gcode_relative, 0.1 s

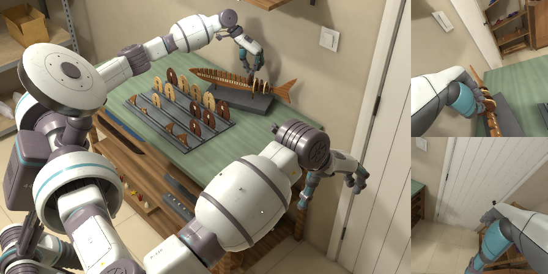R 616 -560 516, 0 0 -100, 100 0 0, 119, tips 21 -14 152, 30 130 154, 6 130 155. L 955 428 198, 3 -5 -100, -68 73 -6, 1, tips 21 -46 153, 29 -66 155, 5 -68 154. Base. Camera 57 -1144 1360, 29 70 -65, 91 -41 -3

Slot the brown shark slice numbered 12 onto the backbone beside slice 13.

T2 G91 G1 X0.2 Y0.1 Z-4.4 A0.0 B0.0 C0.0 S0.4
